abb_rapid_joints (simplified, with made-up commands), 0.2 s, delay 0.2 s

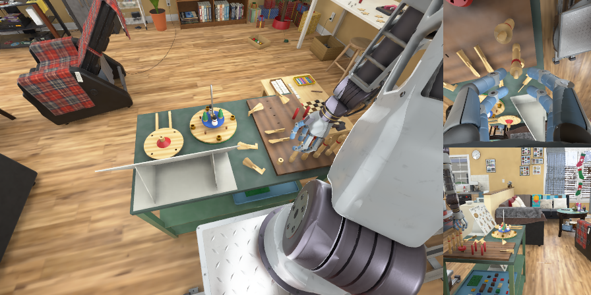R joints 41 34 131 33 25 123, 553 -205 155, 7 25 -97, -97 26 0, 34, tips 18 -25 147, 18 25 146, -18 25 146, -18 -25 146. Torso joints 504. Base. Camera 230 174 703, 55 -13 -82, -22 -98 0
MoveAbsJ [41.2,34.3,130.9,33.0,25.2,122.5], v10, fine, tool0;
g_MoveTo 33.8;
Set_thumb [18.4,-24.8,146.8];
Set_index [18.4,25.0,146.4];
Set_middle [-18.4,25.3,146.3];
Set_ring [-18.4,-24.9,146.3];
Set_torso [503.6];
Set_base [0.0,0.0,0.0];

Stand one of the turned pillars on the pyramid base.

MoveAbsJ [41.2,37.2,130.7,36.6,22.9,118.6], v80, fine, tool0;
g_MoveTo 23.9;
Set_thumb [18.4,-19.8,146.8];
Set_index [18.4,20.0,146.4];
Set_middle [-18.4,20.3,146.3];
Set_ring [-18.4,-19.9,146.3];
Set_base [0.0,-0.1,0.0];
